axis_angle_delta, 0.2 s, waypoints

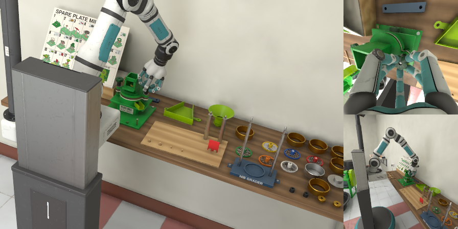R 537 -69 154, 6 31 -95, -73 -64 -25, 27, tips 0 -19 142, 24 -3 144, 9 21 144, -15 17 147, -16 -12 144. Base. Camera -1106 -655 1119, 82 22 -53, 34 -93 13

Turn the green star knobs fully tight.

position: 0.0 0.1 -0.2; rotation: -0.01 -0.08 1.00 19.5; gripper: 2.8; thumb: 0.0 -0.2 0.0; index: 0.0 -0.1 0.0; middle: 0.1 -0.1 0.0; ring: 0.1 0.0 -0.1; little: -0.1 0.2 0.0
base: 0.0 0.0 0.0
